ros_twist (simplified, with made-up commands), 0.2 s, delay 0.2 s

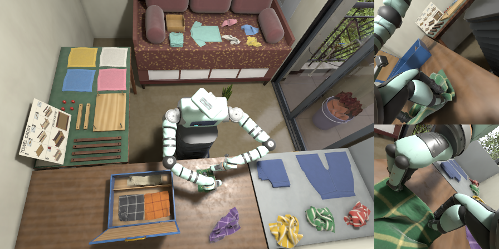R 531 73 48, 0 -3 -100, -6 100 -3, 0, tips 13 29 105, 14 43 105, 2 41 106. L 423 65 49, 0 -3 -100, -8 100 -3, 0, tips 12 -29 106, 19 -40 105, 3 -41 107. Base. Camera 790 -307 1580, -44 13 -89, 10 99 9

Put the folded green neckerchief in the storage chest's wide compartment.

right_twist: {linear: {x: -0.001, y: -0.029, z: 0.080}, angular: {x: 0.05, y: -0.01, z: -0.03}}
right_gripper: {position: 0.000}
right_thumb: {thumb_x: 0.000, thumb_y: 0.000, thumb_z: 0.000}
right_index: {index_x: 0.000, index_y: 0.000, index_z: 0.000}
right_middle: {middle_x: 0.000, middle_y: 0.000, middle_z: 0.000}
left_twist: {linear: {x: -0.002, y: -0.026, z: 0.078}, angular: {x: 0.03, y: 0.04, z: -0.04}}
left_gripper: {position: 0.000}
left_thumb: {thumb_x: 0.000, thumb_y: 0.000, thumb_z: 0.000}
left_index: {index_x: 0.000, index_y: 0.000, index_z: 0.000}
left_middle: {middle_x: 0.000, middle_y: 0.000, middle_z: 0.000}
cmd_vel: {linear: {x: 0.000, y: 0.000}, angular: {z: 0.00}}
